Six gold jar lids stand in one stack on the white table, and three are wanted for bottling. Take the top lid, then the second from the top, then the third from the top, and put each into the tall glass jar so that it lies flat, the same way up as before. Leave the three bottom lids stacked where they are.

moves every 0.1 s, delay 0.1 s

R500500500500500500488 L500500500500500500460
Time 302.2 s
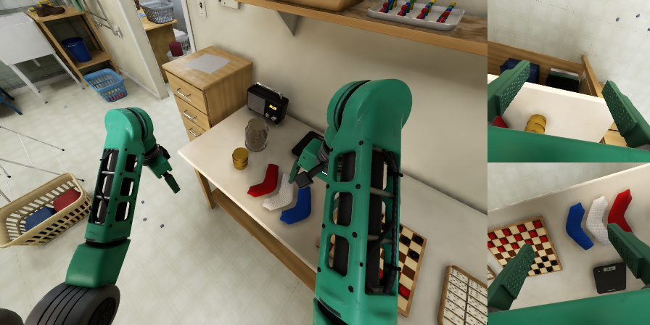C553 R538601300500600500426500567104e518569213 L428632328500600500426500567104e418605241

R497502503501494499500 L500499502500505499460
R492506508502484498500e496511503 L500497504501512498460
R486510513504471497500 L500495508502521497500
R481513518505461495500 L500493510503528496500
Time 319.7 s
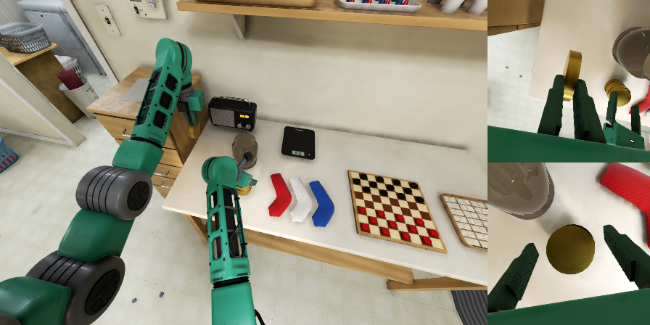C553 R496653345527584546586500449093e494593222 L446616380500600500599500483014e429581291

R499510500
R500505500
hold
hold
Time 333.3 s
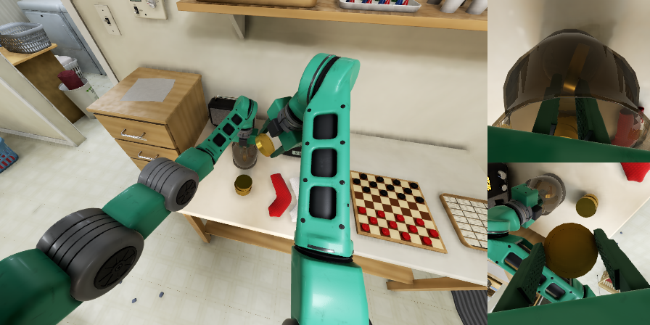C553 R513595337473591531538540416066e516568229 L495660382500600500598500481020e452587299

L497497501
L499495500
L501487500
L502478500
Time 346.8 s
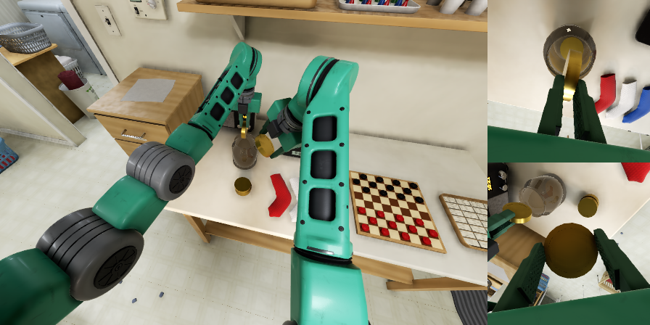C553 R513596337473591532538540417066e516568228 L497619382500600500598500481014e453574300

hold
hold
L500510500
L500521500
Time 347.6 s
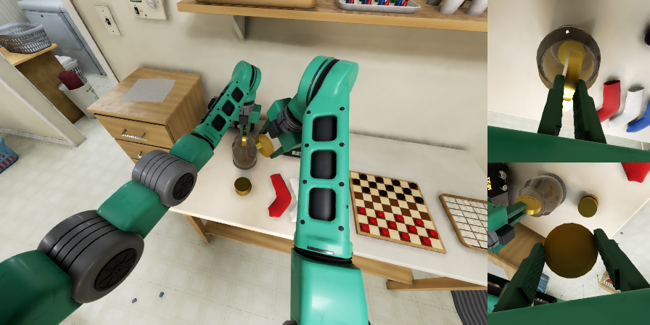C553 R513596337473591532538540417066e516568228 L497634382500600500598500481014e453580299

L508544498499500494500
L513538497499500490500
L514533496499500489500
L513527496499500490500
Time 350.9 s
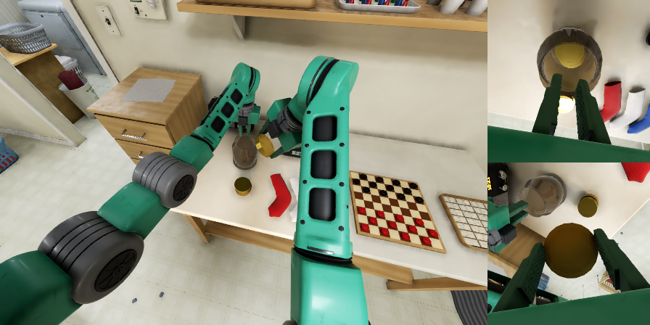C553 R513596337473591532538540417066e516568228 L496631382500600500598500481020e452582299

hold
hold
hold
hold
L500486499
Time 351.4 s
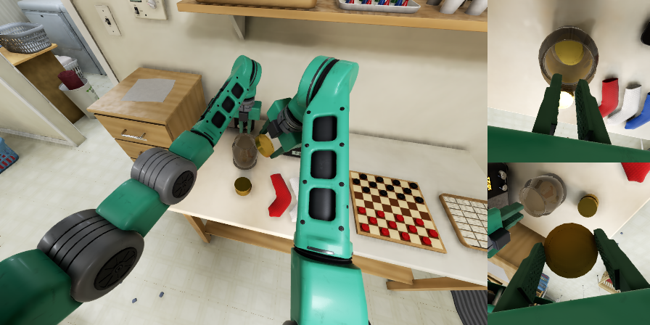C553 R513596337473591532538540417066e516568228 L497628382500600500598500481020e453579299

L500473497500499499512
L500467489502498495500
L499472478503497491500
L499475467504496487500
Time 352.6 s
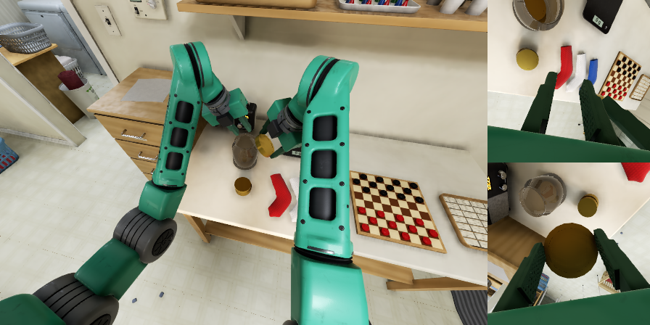C553 R513596337473591532538540417066e516568228 L496595349546587519589454494032e438606275

L500470457504494481500
L506479465504494484500
L519498482503496488500
L529516498501498493500
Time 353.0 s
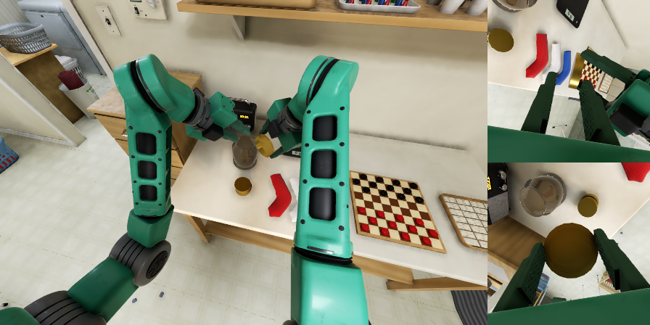C553 R512596337473591532538540417066e516568228 L497583333564571531575434497032e434617266

L529523507
L523520509
L515515507
Re500499500 L508508504e503507502
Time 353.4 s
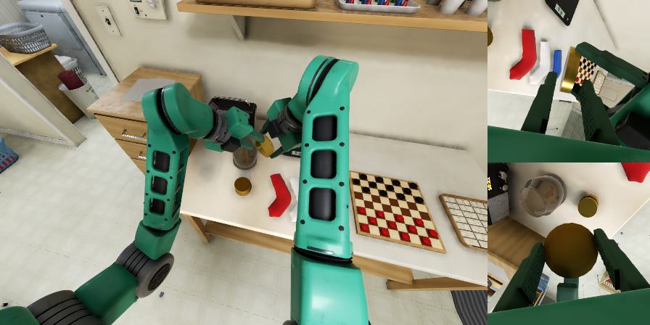C553 R513596337473591532538540417066e516568228 L507591334567567532571430498032e435622262

L503503501
hold
L500499500
L500500500500500499468
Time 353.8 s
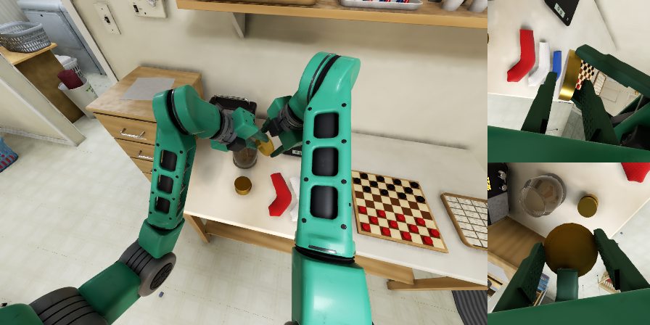C553 R513595337473591532538540417066e516566228 L509591335567567532571430498032e436622263

hold
hold
hold
hold
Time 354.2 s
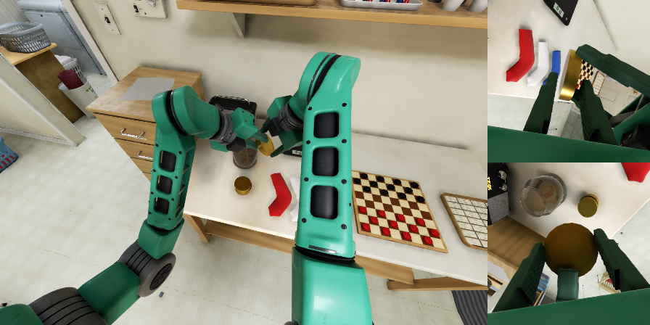C553 R513595337473591532538540417066e516566228 L509591334568566532570429498026e436622263

hold
hold
hold
hold
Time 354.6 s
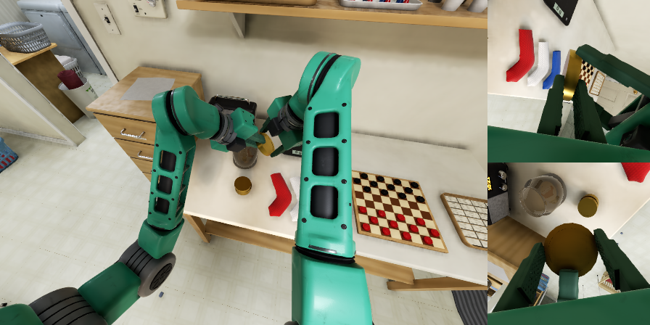C553 R513595337473591532538540417066e516566228 L509591334568566532570429498014e436622263

hold
R500500500500500500518
hold
hold
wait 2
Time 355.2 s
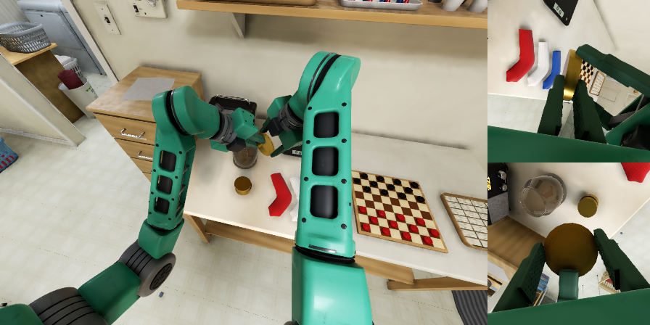C553 R513595337473591532538540417068e516566228 L509591334568566532570429498014e436622263

hold
hold
hold
R502498500500500500508 L498499500
R506494500 L494496498
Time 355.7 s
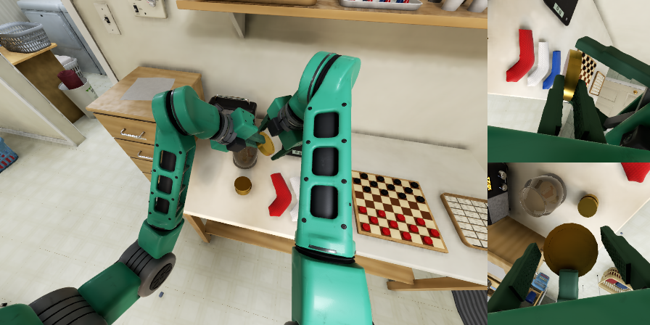C553 R513595337473591532538540417084e516566228 L509591334568566532570429498014e436622263

R511487499 L490497502500501503500
R515480497 L488504513498503508500
R515476495 L490511524496504513500
R512476494 L492514531495505515500
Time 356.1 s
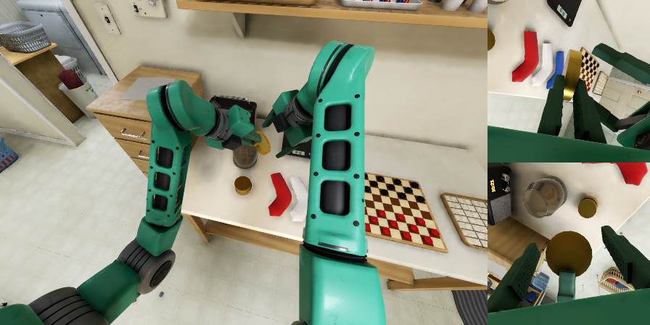C553 R516590337473591532538540417090e518563228 L506591336565569531574432497014e436620265

R507481495 L494516534495506517500
R504491497 L494517535495506517500
R501498499 L494517535495506517500
L493517535496505517500
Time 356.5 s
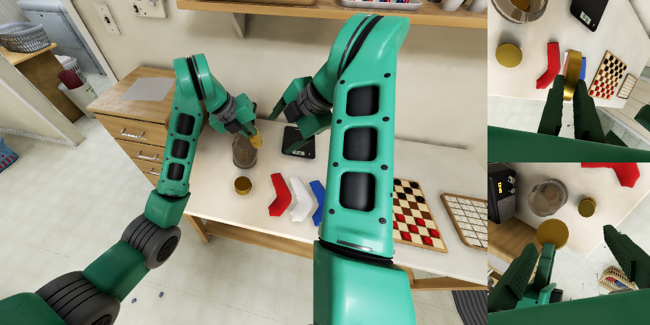C553 R520582335473591532538540417092e520559228 L503597349550584520587450495014e440609276

L493517535496505517500
L493517535496505517500
L493517535495506517500
L493516535495506517500
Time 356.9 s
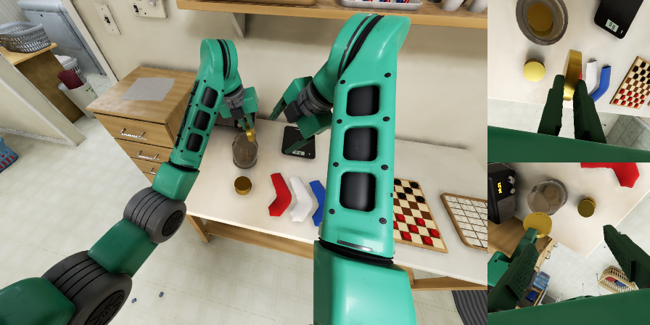C553 R520582335473591532538540417092e520559228 L500604364529595510595472491014e445595287

L493516535496506516500
L494517533497505515500
L494520527498504513500
L497521518499503508500e508478511
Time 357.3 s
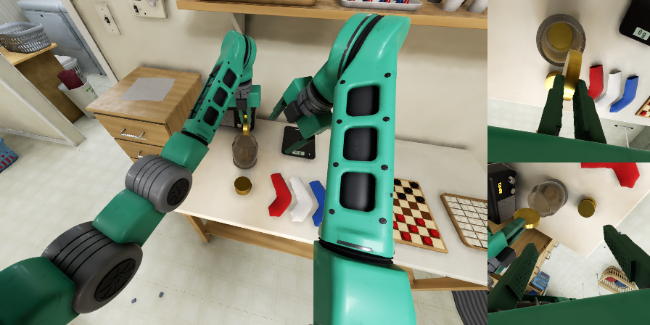C553 R520582335473591532538540417092e520559228 L498611377508600501598493484014e451578297

L499518508500501503500e503493504
L500512502
hold
hold
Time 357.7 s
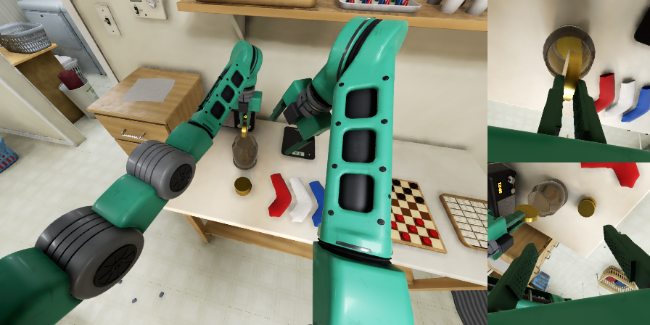C553 R520583335473591532538540417092e520559228 L497619382500600500598500481014e453574300

hold
L501509500
L501519499
L501532499
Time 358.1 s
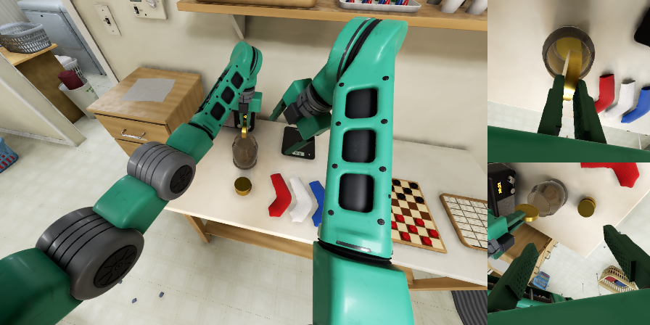C553 R520583335473591532538540417092e520559228 L497620382500600500598500482014e453575300

L501539499
L500544500
L501544500
L506541500500500496500
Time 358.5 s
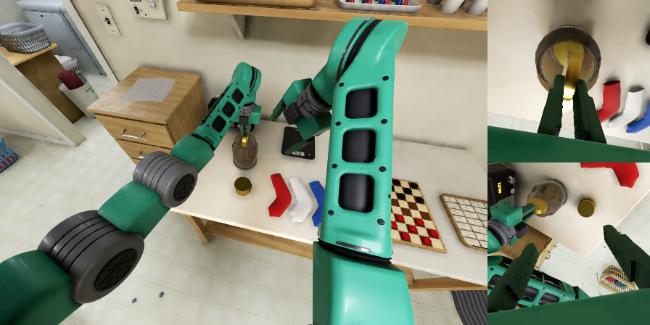C553 R520583335473591532538540417092e520559228 L497634382500600500598500481014e453582299

L512535499499500491500
L513527500499500490500
L512521500499500491500
L508514501499500494500
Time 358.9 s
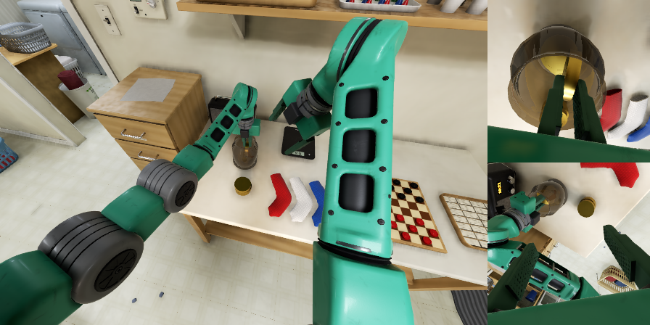C553 R520583335473591532538540417092e520559228 L500649381509600498598491482014e452588298

L504509500500500497510
L501504500500500499506
L500503499
hold
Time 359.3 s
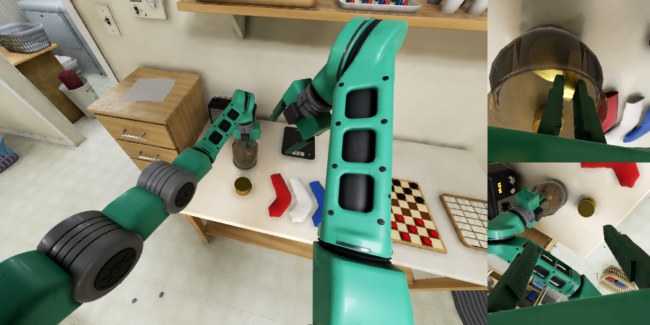C553 R520583335473591532538540417092e520559228 L503653381514599498597486482014e451589298

hold
hold
hold
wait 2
L499499501500500501500
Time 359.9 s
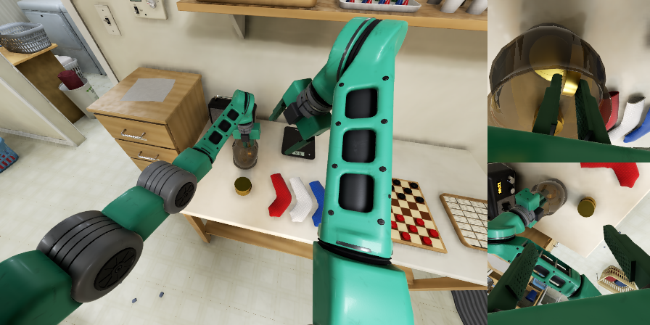C553 R520583335473591532538540417092e520559228 L503654381514599497597486482020e451589298

L497499501500500502500
L492500502501500504500
L487501502501500506500
L484501502501500507500
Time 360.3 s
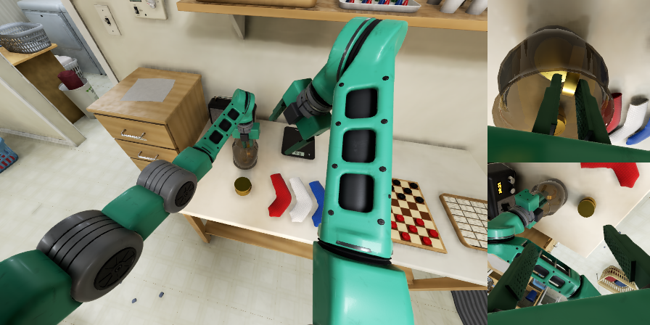C553 R520583335473591532538540417092e520559228 L500654382510599498598489481020e451588299

L484500503501500507500
L487500503501500506500
L491500501501500505500
L496497501
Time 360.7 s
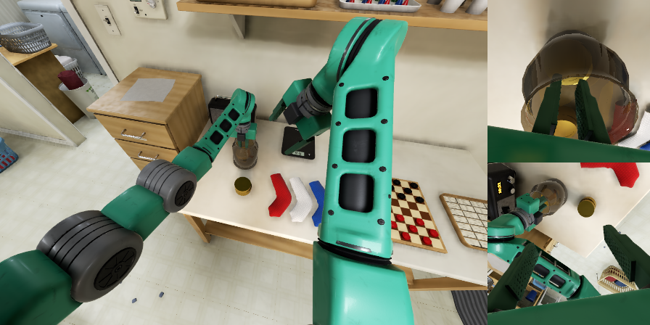C553 R520583335473591532538540417092e520559228 L495654383502600500598498481020e451588299

L499494500
L501486500
L503477499
L506465497
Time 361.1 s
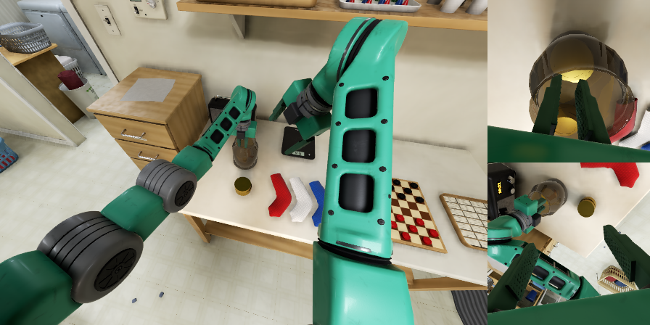C553 R520583335473591532538540417092e520559228 L494650383500600500598500481020e451588299

L507454497500500500530
L506449496
L503448495
L501449493
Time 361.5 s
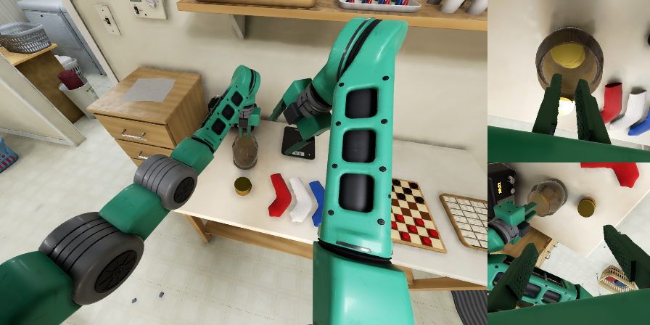C553 R520583335473591532538540417092e520559228 L497632382500600501598500481020e452583298

L499450493
L498454493
L498462494
L499478495
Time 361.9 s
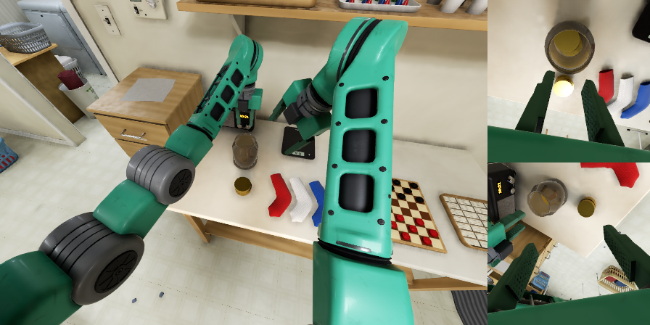C553 R520583335473591532538540417092e520559228 L496612379500600501598500481042e453575298

L500492498
hold
hold
hold
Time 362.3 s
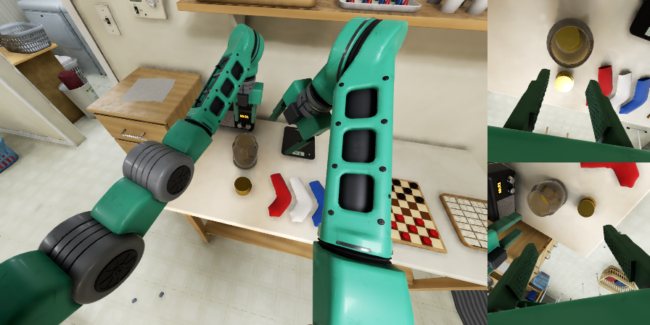C553 R520583335473591532538540417092e520559228 L496608378500600500598500481050e453572298

L500500500
hold
hold
hold
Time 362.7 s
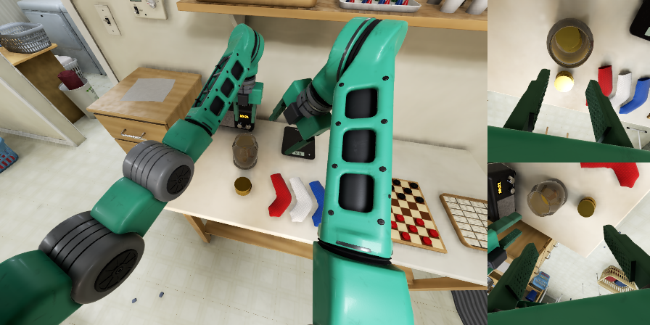C553 R520583335473591532538540417092e520559228 L496608378500600500598500481050e453572298

hold
hold
hold
hold
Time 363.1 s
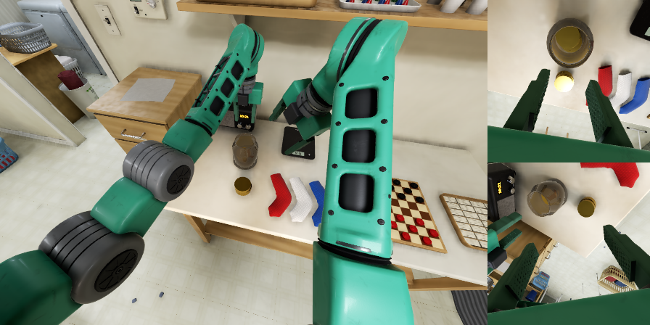C553 R520583335473591532538540417092e520559228 L496608378500600500598500481050e453572298

done
